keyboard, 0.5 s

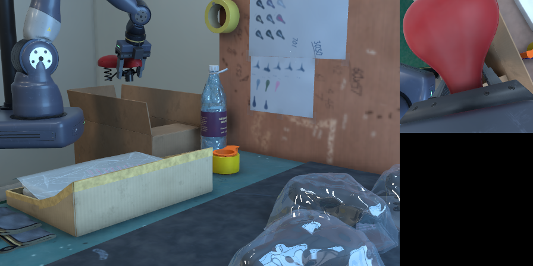R -245 158 1752, -21 92 32, 82 -1 57, 68. Camera 1186, 0 21 98, 100 1 0

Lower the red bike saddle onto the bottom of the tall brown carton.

> a27 f3 w66 q8 x10
